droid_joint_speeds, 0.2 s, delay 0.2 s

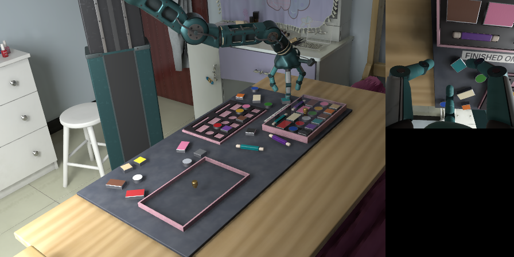R joints -86 40 46 12 -48 162, 101 577 50, 0 0 -100, 17 -99 0, 74, tips 0 -45 152, 40 23 153, -39 23 153. Torso joints 734. Base. Camera 1492 -46 730, -87 16 -47, 23 97 -10

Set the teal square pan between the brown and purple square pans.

[0.05, -0.12, 0.33, -0.13, -0.19, 0.21, 0.65, 0.000, 0.042, -0.054, -0.042, -0.024, -0.059, 0.042, -0.025, -0.059, 0.000, 0.000, 0.000, 0.00]
